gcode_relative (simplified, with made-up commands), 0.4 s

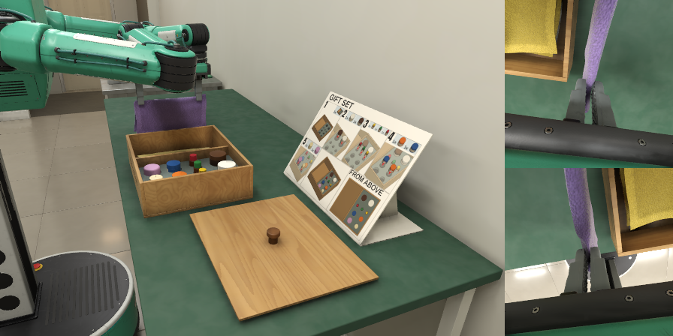R 398 0 205, 0 1 -100, -2 -100 -1, 5. L 596 -10 204, 0 0 -100, 3 100 0, 9. Base. Camera 277 -1309 544, 34 84 -42, 93 -37 1

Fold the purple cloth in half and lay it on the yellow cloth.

T1 G91 G1 X-0.9 Y-38.8 Z-0.7 A0.1 B0.0 C1.0 S4.3
T2 G91 G1 X-1.6 Y-36.7 Z-2.5 A0.1 B0.1 C1.1 S4.8
